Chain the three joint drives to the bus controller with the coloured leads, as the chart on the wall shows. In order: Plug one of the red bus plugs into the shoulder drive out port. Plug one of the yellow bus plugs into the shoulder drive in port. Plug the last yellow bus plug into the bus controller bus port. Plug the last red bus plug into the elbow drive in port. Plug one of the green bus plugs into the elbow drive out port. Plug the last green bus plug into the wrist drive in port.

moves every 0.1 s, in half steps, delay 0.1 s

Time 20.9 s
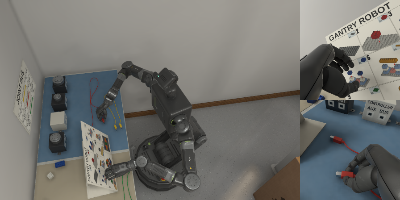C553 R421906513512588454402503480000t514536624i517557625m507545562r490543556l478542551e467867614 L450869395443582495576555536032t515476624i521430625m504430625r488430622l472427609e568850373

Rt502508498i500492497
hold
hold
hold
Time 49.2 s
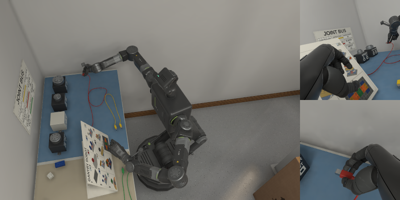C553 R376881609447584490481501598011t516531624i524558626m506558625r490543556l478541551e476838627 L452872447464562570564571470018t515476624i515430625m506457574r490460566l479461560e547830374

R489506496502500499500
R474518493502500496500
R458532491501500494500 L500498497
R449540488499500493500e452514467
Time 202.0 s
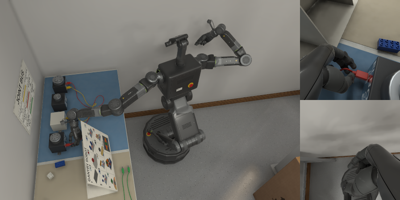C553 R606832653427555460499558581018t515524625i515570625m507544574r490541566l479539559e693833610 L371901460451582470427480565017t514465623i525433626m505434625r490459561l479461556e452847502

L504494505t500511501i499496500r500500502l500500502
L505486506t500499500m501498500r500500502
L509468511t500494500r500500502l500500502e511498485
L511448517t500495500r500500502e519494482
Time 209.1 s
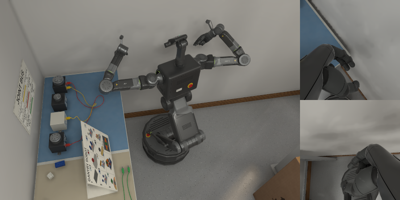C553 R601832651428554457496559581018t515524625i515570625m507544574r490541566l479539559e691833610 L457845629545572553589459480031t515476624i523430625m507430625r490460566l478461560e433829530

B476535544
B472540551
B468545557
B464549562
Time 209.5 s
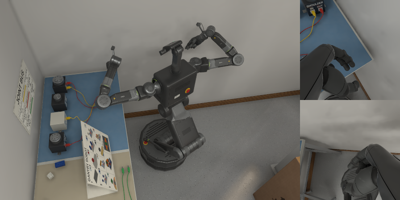C553 R582832638435555448485558580018t515524625i515570625m507544574r490541566l479539559e678833610 L442845596538571559591459492031t515476624i523430625m507430625r490460566l478461560e432829498

B461553568
B459556572
B458557574
B457558575
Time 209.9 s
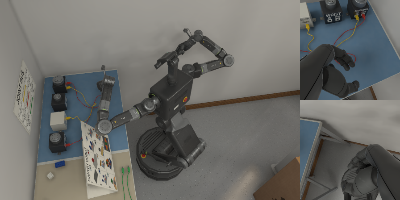C553 R558832615446555436469558575018t515524625i515570625m507544574r490541566l479539559e658833607 L429845546525571566591459510031t515476624i523430625m507430625r490460566l478461560e438829450

B457558575
B458557572
B459555570
B462552567
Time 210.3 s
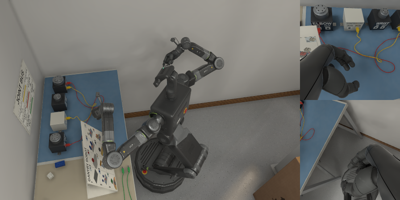C553 R537832584462555426454558567018t515524625i515570625m507544574r490541566l479539559e637833599 L426845489510571570586459529031t515476624i523430625m507430625r490460566l478461560e457829397

B465549563
B468544556
B471540550
B476533542
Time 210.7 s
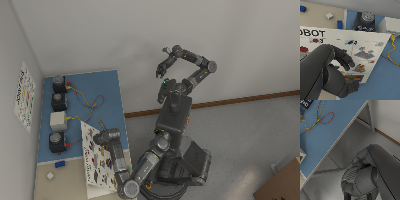C553 R526832557475555420443558558018t515524625i515570625m507544574r490541566l479539559e621833589 L434845444498571570580459544031t515476624i523430625m507430625r490460566l478461560e481829357

B482527534
B487520526
B491514517
B496506507
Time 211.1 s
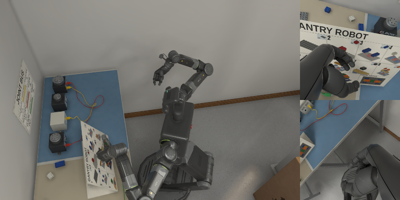C553 R522832542483555418438558552018t515524625i515570625m507544574r490541566l479539559e612833582 L441845420491571570575459552031t515476624i523430625m507430625r490460566l478461560e497828337

hold
hold
hold
hold
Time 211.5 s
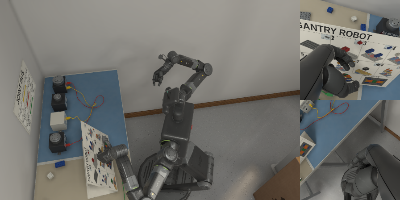C553 R522832542483555418437558552018t515524625i515570625m507544574r490541566l479539559e611833581 L441845420491571570575459552031t515476624i523430625m507430625r490460566l478461560e500829334

hold
R472504497503496500500t500503500i500498500
R441512497504490502500t501508499i501493499m500500499r500500499l500500499
R411522493505484503500t500503500i500498500m499500500r500499500l500501500
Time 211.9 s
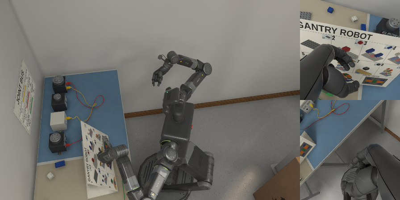C553 R519832541485556418436557551017t515525625i515569625m507544574r490541566l479539559e610833582 L442845419490571570575459552031t515476624i523430625m507430625r490460566l478461560e500829334

R393526488507482505500t500499500
R387530477509480505500m500500501r500500501l500500501
R390532465509480505500t500498500
R396534454511480507500
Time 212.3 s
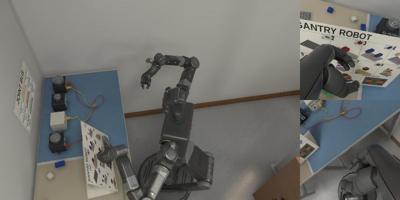C553 R499838539494559420428553545015t515526624i516568625m506543574r490540566l478539560e588832594 L441845420491571570575459552031t515476624i523430625m507430625r490460566l478461560e500829334

R401536444511482507500
R404536435512480508500
R411536428512480508500e356528493
R419536422512480508500e368522482
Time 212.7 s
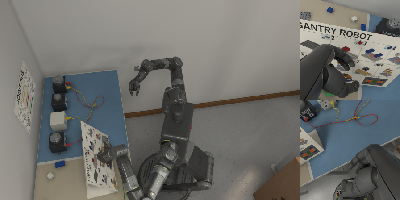C553 R480845527503565424420547537015t515526624i515568625m506543575r490540566l478539560e558838599 L441845419490571570575459552031t515476624i523430625m507430625r490460566l478461560e500829334

R427538412511480509500
R436538408512480511500
R443538404512480511500
R451536400510478512500
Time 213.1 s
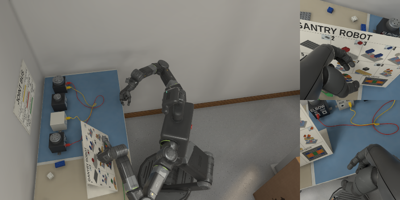C553 R467853510510571430413540529015t515526624i515568625m506543575r490540566l478539560e532843594 L441845419491571570575459552031t515476624i523430625m507430625r490460566l478461560e500829334

R458536397510478512500
R468536394510476515500
R476534393510478515500
R484534391510476515500
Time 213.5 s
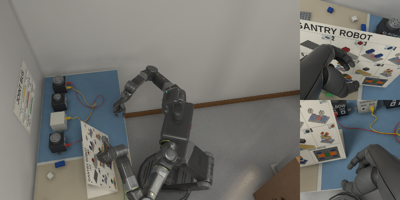C553 R458861490514577437406531516015t515526624i515568625m506543575r490540566l478539560e512847583 L441845419491571570575459552031t515476624i523430625m507430625r490460566l478461560e500829334

R491534390508476516500
R500534388508476516500e435506429
R507532390507476518500e442506424
R516528391506476516500
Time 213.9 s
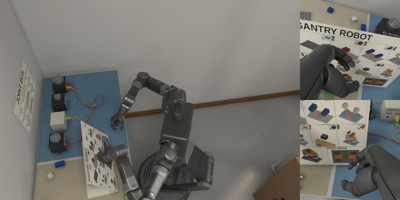C553 R457868468516582445402520502015t515526624i515568625m506543575r490540566l478539560e497849568 L441845419491571570575459552031t515476624i523430625m507430625r490460566l478461560e500829334

R522528393506474516500
R531528393504474517500
R532526398504476517500
R529522416503480516500
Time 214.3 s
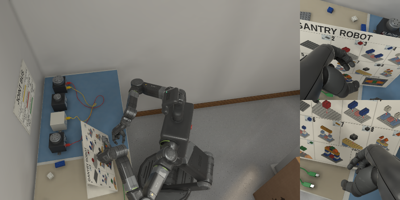C553 R461875446516586451402510485015t515526624i515568625m506543575r490540566l478539560e488851552 L441845419491571570575459552031t515476624i523430625m507430625r490460566l478461560e500828334

R523516437502484512500
R514508467
R507502489500496503500
hold
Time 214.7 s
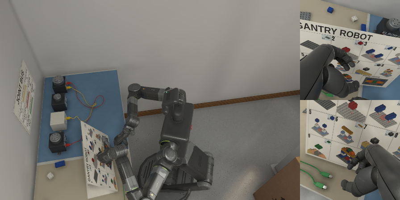C553 R465878435515587454403504476015t515526624i515568625m506543575r490540566l478539560e483852542 L441845419491571570575459552031t515476624i523430625m507430625r490460566l478461560e500828334

hold
hold
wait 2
R501498504
hold
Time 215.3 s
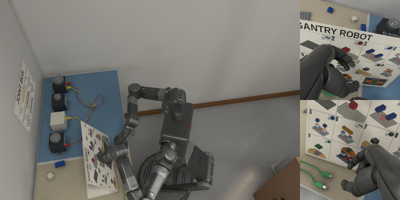C553 R465878435515588454403503475015t515526624i515568625m506543575r490540566l478539560e483852542 L441845419491571570575459552031t515476624i523430625m507430625r490460566l478461560e500828334

hold
hold
R501514486500502500500
R501532470
R503552451500502500500
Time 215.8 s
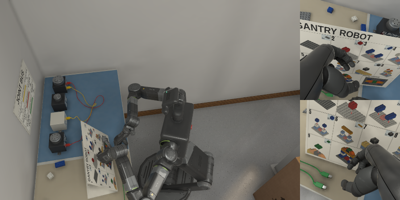C553 R464878435514587454403503476015t515526624i515568625m506543575r490540566l478539560e483853541 L441845419491571570575459552031t515476624i523430625m507430625r490460566l478461560e500828334

R502560443500504500500
R504566439
R502564443498504501500
R504558458
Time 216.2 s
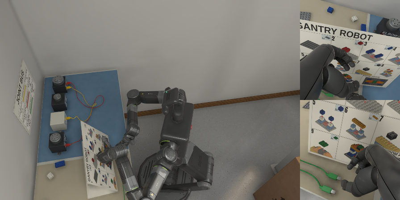C553 R465890424514588454403504478015t515526624i515568625m506543575r490540566l478539560e482859531 L441845419491571570575459552031t515476624i523430625m507430625r490460566l478461560e500828334

R504550473
R504538489
R503532495
R503528495
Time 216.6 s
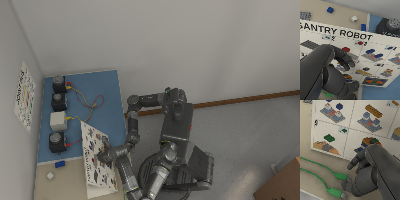C553 R465901417513587453402503479015t515526624i515568625m506543575r490540566l478539560e483865525 L441845419491571570575459552031t515476624i523430625m507430625r490460566l478461560e500828334

R503526495
R503516497
hold
hold
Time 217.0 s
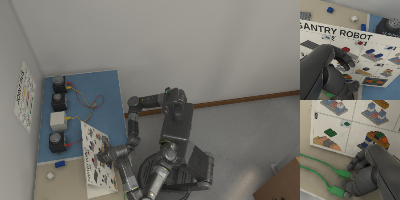C553 R465906416513587453402503479015t515526624i515568625m506543575r490540566l478539560e484868524 L441845419491571570575459552031t515476624i523430625m507430625r490460566l478461560e500828334

hold
R500496503t500505500i500495500
R498496501500502500500
Rt500505500i500495500
R501498502t500504500i500495500
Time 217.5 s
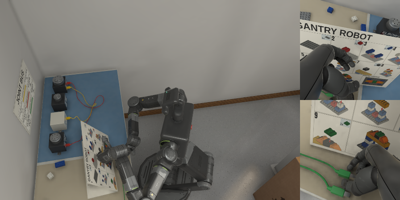C553 R465906416513587453402503479010t515529624i515565626m506543575r490540566l478539560e484868524 L441845419491571570575459552031t515476624i523430625m507430625r490460566l478461560e500828334

Rt500504500i500495500
Rt500504500i501495500
Rt500504500i501494500
Rt500504499i501495499m500500499
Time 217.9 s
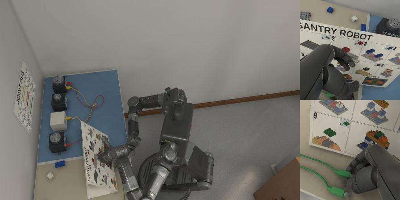C553 R465906416513587453402503479004t515533625i516560626m506543575r490540566l478539560e485868524 L441845419491571570575459552031t515476624i523430625m507430625r490460566l478461560e500828334

Rt501511496i502488495m500500497r500500497l501500498
R500488503t502518493i503481492 L501500510
R499466506t502520492i503481491m500500497r500500497l501500497 L496502524500502497500
R495444519498498501500i503481492m500500497r500500497l501500497e492478515 L492504543499504493500
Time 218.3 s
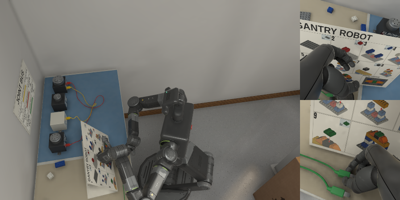C553 R465906416513587453402503479002t515534624i516558625m507544572r490540564l479539558e484868524 L441845419491571570575459552031t515476624i523430625m507430625r490460566l478461560e499828334

R490436537497498505500m500500497r500500497 L489506559499506490500
R480444564496496511500m500500497r500500497l501500498 L487508568498506488500
R471456587493492519500m500500497r500500497l500500498 L486510577500506487500
R468470602491490523500 L484510578500506487500
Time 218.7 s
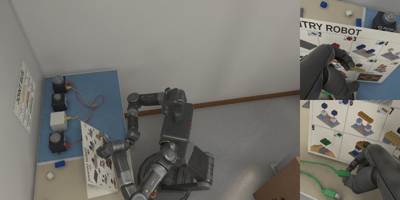C553 R463895422510587452402499478001t515535624i516558625m507544569r490540561l479539555e483863531 L439847429498572570574454550031t515476624i523430625m507430625r490460566l478461560e490824340

R466474609489490525500m500500497r500501497l500500498 L486510580501508489500
R466476609489490525500 L487510578501508489500e447478555
R465476608489490525500m500500497l500501498 L486510577500508487500
R466476606489490525500 L486508577500506487500
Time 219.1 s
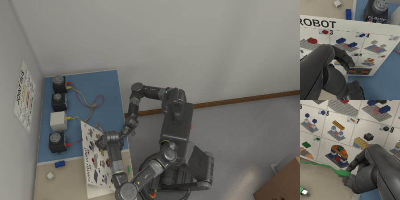C553 R455889443499585447406482472001t515535624i516558625m507544566r491541558l479539553e491861554 L436850445507572569572448546031t515476624i523430625m507430625r490460566l478461560e477820351

R465476608489490525500m500501498r499501499 L486510577500506487500
R466476609491490526500 L487510578500506487500
R466476609491490526500m500501499l500501499 L487510578501508489500
R466478609491490523500r500501499 L487510578501508489500
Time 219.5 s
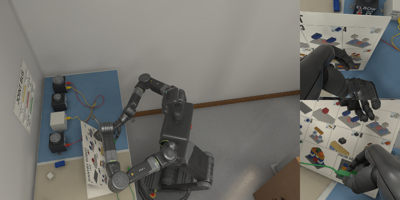C553 R449885461490580441411466468002t515535624i516558625m507544564r490541557l479540552e504857574 L434852458516571569569442543031t515476624i523430625m507430625r490460566l478461560e467818365

R465478608491490523500 L486512577500506487500
R465476605489490525500 L486510577500506487500e468494577
R465474605489490525500 L488510576500506487500
R463474606489490525500e525420521 L488508573501506489500
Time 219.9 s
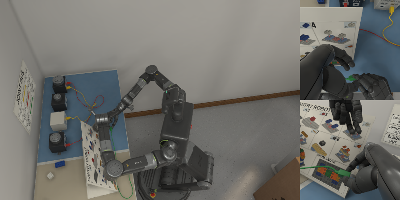C553 R440881485480573435422448465002t515535624i516558625m507545563r490542556l478541551e516846586 L431855476527569567565435540031t515476624i523430625m507430625r490460566l478461560e460817379

R465476605489490525500e519444513 L488512567501506489500
R470480592491490520500 L489508556501506492500
R477480572493492516500 L492504543501504494500
R486488546496494511500 L496500527500502497500
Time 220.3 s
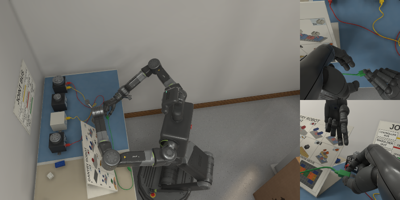C553 R433876506473565429434433464002t515535624i516558625m507545563r490542556l478541551e521834589 L429857490536566566562430537031t515476624i523430625m507430625r490460566l478461560e456818394

R495494519 L501500510
R500496503500500503500
hold
hold
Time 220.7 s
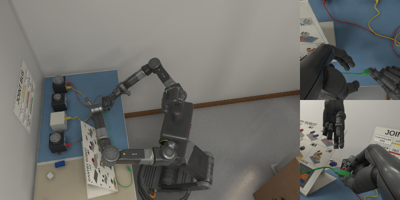C553 R431874512472562427439429464002t515535624i516558625m507545563r490542556l478541551e521833589 L428857493537566565561430536031t515476624i523430625m507430625r490460566l478461560e455819398

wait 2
R502498496 L503498497
R502496493 L505496496
L505496496
hold
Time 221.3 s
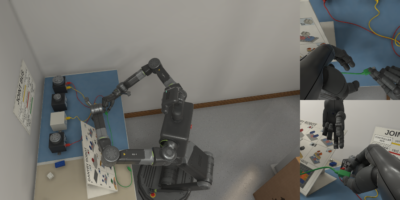C553 R431874512471562427439429464002t515535624i516558625m507545563r490542556l478541551e521834589 L428857493537566565561430536031t515476624i523430625m507430625r490460566l478461560e455819398

hold
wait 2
L501514510500500503500
L501532523498500504500
L503548534497500505500
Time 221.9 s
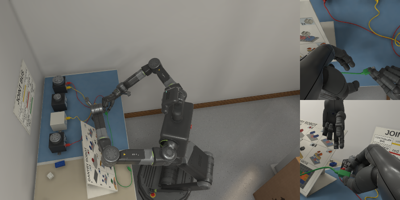C553 R431874512471562427439429464002t515535624i516558625m507545563r490542556l478541551e521834589 L428858494537566566561430536031t515476624i523430625m507430625r490460566l478461560e455819398

L504552539498498507500
L507548536
L509536529499500506500
L509526521500500503500
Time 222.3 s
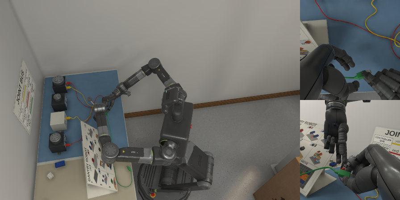C553 R431874512471562427439429464002t515535624i516558625m507545563r490542556l478541551e521834589 L428868501534568565564433538031t515476624i523430625m507430625r490460566l478461560e453823404

L510520518
L511518517
L510516515
L508510509
